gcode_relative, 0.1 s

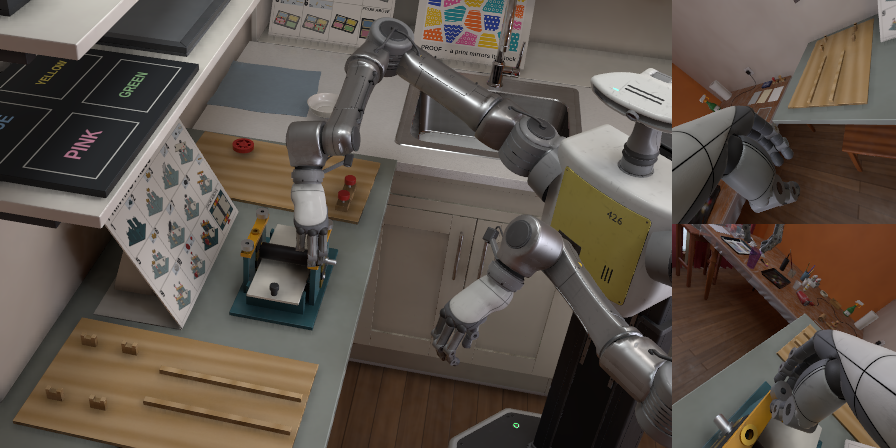R 574 -324 144, -2 -2 -100, 49 87 -2, 20, tips 16 35 133, 25 71 135, 7 71 135, -11 44 67. L 526 58 184, 0 -1 -100, -100 2 0, 30, tips 15 -28 134, 25 -74 135, 7 -73 135, -11 -74 131. Base. Camera 1345 787 1235, -48 -64 -60, -83 56 6

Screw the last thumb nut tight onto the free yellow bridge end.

T1 G91 G1 X-0.5 Y-0.2 Z-0.7 A-0.2 B0.2 C-8.3 S4.6
T1 M100 (thumb) 0.0 1.3 -0.9
T1 M100 (index) 0.0 -1.8 -0.9
T1 M100 (middle) -0.1 -1.0 -0.9
T1 M100 (ring) 0.0 0.0 -2.0
